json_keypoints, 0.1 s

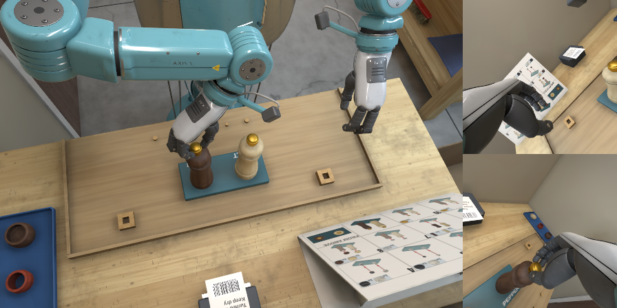R 444 -130 207, 0 -1 -100, 26 -97 1, 17, tips 15 31 124, 23 63 125, 5 64 125. L 462 169 248, 0 0 -100, -99 11 0, 31, tips 15 -24 124, 24 -70 125, 7 -70 125. Base. Camera 735 -155 819, -39 13 -91, 24 97 4
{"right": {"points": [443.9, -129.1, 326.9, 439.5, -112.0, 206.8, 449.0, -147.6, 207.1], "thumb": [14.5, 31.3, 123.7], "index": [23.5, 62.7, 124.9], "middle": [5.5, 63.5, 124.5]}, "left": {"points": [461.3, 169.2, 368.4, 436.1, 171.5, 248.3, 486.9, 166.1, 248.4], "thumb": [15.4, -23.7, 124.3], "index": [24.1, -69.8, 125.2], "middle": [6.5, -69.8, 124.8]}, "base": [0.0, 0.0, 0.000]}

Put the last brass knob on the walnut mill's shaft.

{"right": {"points": [444.3, -129.3, 325.9, 441.7, -119.3, 205.9, 447.5, -140.4, 206.0], "thumb": [16.5, 42.3, 120.7], "index": [22.3, 56.0, 122.9], "middle": [5.5, 57.5, 122.6]}, "left": {"points": [461.3, 169.6, 368.2, 435.9, 171.9, 248.2, 487.1, 166.4, 248.3], "thumb": [16.0, -23.5, 124.5], "index": [24.2, -69.7, 125.2], "middle": [6.5, -69.7, 124.8]}}
